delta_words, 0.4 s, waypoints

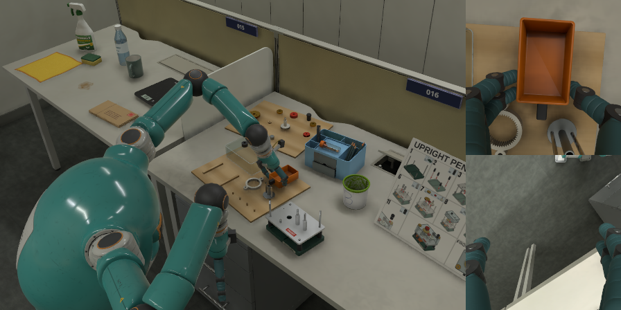R -98 970 843, 0 100 0, -6 0 100, 126, tips 0 -75 146, 12 74 147, -12 74 147. L 76 1157 1423, 28 94 21, 61 -1 -79, 54, tips 0 36 145, 12 -35 147, -12 -36 147. Base. Camera 1196, -4 59 81, 100 7 0

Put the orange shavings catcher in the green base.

R right 0 L up 19 tipaway 0 close 15t500488498i500509499m500509499 B500500500
